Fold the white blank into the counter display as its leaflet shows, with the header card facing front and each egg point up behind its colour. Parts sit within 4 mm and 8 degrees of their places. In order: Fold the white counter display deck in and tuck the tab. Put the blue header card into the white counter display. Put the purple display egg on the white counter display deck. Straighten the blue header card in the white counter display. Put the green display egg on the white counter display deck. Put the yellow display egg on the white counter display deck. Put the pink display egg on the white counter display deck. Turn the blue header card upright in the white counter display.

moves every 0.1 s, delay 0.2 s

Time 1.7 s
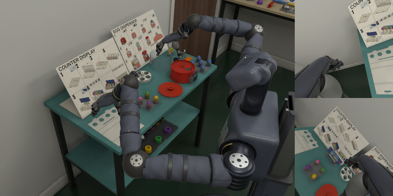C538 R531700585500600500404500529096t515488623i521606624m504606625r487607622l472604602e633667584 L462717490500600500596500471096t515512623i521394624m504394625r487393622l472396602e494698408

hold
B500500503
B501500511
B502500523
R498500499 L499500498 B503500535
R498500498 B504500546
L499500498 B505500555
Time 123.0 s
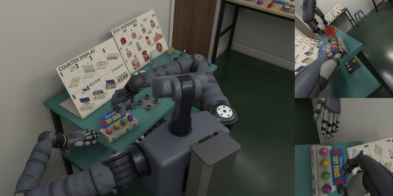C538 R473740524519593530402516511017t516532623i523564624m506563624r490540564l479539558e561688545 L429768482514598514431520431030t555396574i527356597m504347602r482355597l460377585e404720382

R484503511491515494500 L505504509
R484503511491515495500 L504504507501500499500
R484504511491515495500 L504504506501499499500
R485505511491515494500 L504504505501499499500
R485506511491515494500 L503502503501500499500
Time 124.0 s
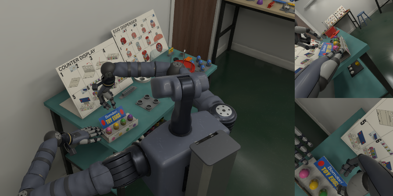C538 R457746535543587475430549551026t515526624i523567625m506568625r490540566l479539560e534694536 L433771489517597518432524430030t555396574i527356597m504347602r482355597l460377585e404726387

R496509504492512495500 L500500500
R499507503494511496500
R500504501496507498500
hold
hold
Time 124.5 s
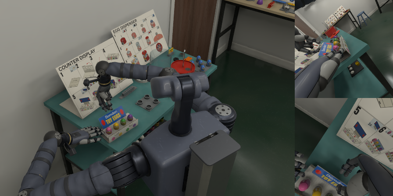C538 R454750536542579456445561557026t515526624i523567625m506568625r490540566l479539560e528698532 L433771489517597518432524430030t555396574i527356597m504347602r482355597l460377585e404726387

R502504498e504499502 L503504502
R505509496501499499500e504499503 L505508504
R506511495e506503504 L503510503e500503504
R506510494 L501510501
R505510494 L499512500
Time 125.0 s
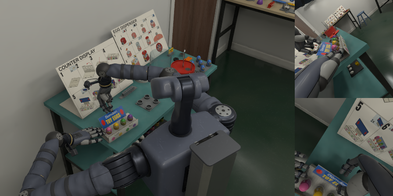C538 R456752535543579456446562557026t515526624i523567625m506568625r490540566l479539560e528698532 L435774490517597517432524430030t555396574i527356597m504347602r482355597l460377585e404727388

R505510494499500499500 L500515498
R503507497 L499517498m500502503
L499518498m500503504r501502503
L500515498i500504505m500507508r501504505
Li499506507m500509511
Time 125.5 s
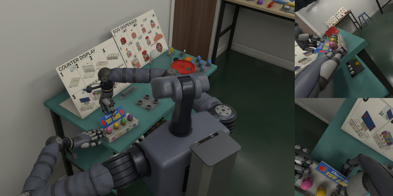C538 R458757532543578455446562557026t515526624i523567625m506568625r490540566l479539560e531701534 L434778490519596521433528431035t555396574i527352592m505341594r482351593l460377585e405729388

L501509500495501503500i499505506m500510514r500503504
Li499505505m500512516r500504505
Li499506506m500513516r501506506
Li499506507m500513516
Li499505506m500514516r501505506
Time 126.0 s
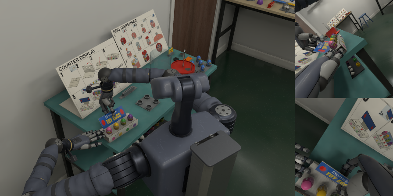C538 R458757532543578455446562557026t515526624i523567625m506568625r490540566l479539560e531701534 L434779490520595522433530432035t555396574i527354594m504339592r482353595l460377585e405730387

R499501502 L500510498
R499501503 Li499506506m500514516r501505506
Li499506507m500515517
Lm500516518
R499501501 Li499506507m500517518r501505505
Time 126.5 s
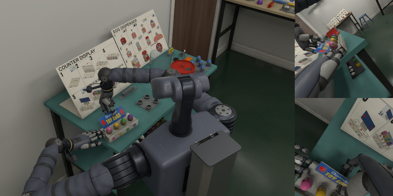C538 R458757533543578455446562557026t515526624i523567625m506568625r490540566l479539560e531701534 L434779490520595523433530432033t555396574i527356596m504341595r482354597l460377585e405730387

Lm500517519r501505505
Rt500505500i500495500m500495500 Lm500519519
Lm500520520r501505505
Ri500494500m500495500 Lm500521521
Rt500504500i500494500m500495500
Ri500494500m500495500 Lm500522521r501505505
Rt500503500i500494500m500495500 Li498505505m500523522
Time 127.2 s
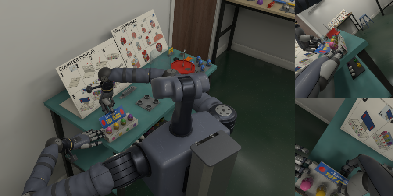C538 R458757533543578455446562557016t515531624i524562626m506562625r490540566l479539560e531701534 L434778491520595523433531432031t555396574i527357597m504343597r482356598l460377585e405730388

Rt500504500i500494500m500495500 Lm500524522
Ri500494500m500495500 Lm500524523r502504504
Rt500504500m500495500 Li499504504m500525523r502503504
Rt500504500i500497499m500495500 Lm501526523
Rt500501500m500499500 Li499503503m501526523
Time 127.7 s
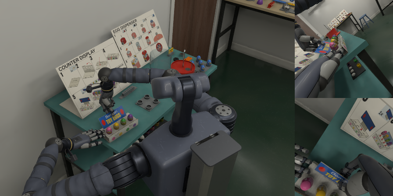C538 R458757533543578455446562557002t515536624i524553626m506554625r490540566l479539560e531701534 L435778491521595523433531432031t555396574i527358598m504343598r482357599l460377585e405730388

Rt501507498i499494498m500497498r500500499l500500499 Lm500527524
Rt502515494i497491497m499494496r500500497l500500497 Lm500528524r502502502
Rt502521491i497488495m499491494l501500497 Li498502503m500529524
Rm499492495r500500497 Lm500529525r502501501
Ri497488495m499491496r500500497l501501497 Li498502502m500530525
